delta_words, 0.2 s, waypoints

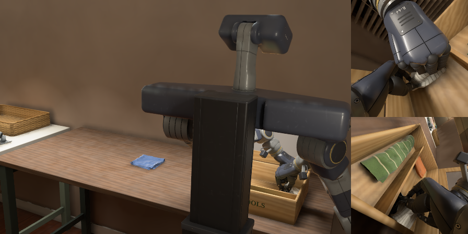R 471 661 1385, 21 93 29, -88 5 47, 0, tips 11 39 124, 18 55 126, 7 45 63, -10 43 56, -22 42 51. L 509 659 1458, 13 98 13, -88 5 47, 0, tips 16 -40 124, 16 -57 126, 7 -45 63, -10 -43 56, -22 -42 51. Base. Camera 1538, 1 25 97, 100 -2 0

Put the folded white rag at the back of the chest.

R left 11 down 8 away 5 tipaway 0t506519493i501482492m500500500r500499500l500500500 L left 12 down 9 away 6 tipaway 0t501483493i503518493r500500500l500500500 B500500500
